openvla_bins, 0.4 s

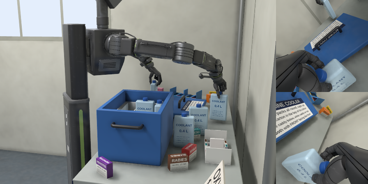R 463 24 1738, 18 98 2, 41 -9 91, 29, tips 14 19 104, 20 60 105, 5 60 105, -8 35 47, -18 35 43. L 111 -54 2064, -12 96 26, -96 -17 20, 29, tips 13 -17 104, 19 -58 106, 5 -58 105, -8 -34 48, -18 -34 43. Base. Camera 580, 0 -97 -23

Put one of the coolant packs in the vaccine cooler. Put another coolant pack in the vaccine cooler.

118 59 109 128 107 123 44 128 128 128 128 128 128 128 128 128 128 128 128 128 128 128 128 60 105 128 128 128 44 128 128 128 128 128 128 128 128 128 128 128 128 128 128 128 128 128 128
